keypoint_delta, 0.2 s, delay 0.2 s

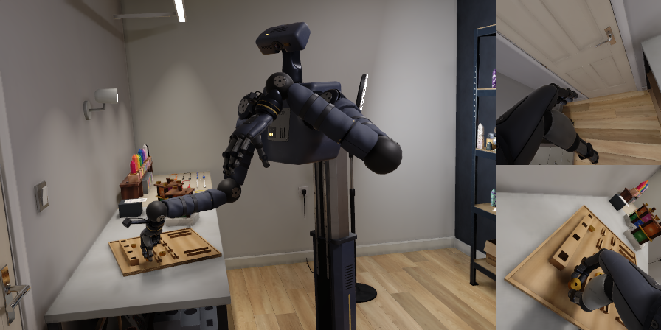R -403 585 1649, -1 100 2, -47 -2 88, 18, tips 15 30 124, 24 63 125, 6 63 125, -10 42 56, -22 42 51. L -13 189 1162, 0 100 0, 84 0 54, 96, tips 15 12 123, 21 -106 124, 4 -106 125, -13 -107 122, -28 -104 102. Base. Camera 625, -1 16 99, 100 6 0

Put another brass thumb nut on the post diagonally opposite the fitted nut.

R508456551495500515504501486t501511497i499495499m500495498r500500500l500500500 L500500500 B500500500
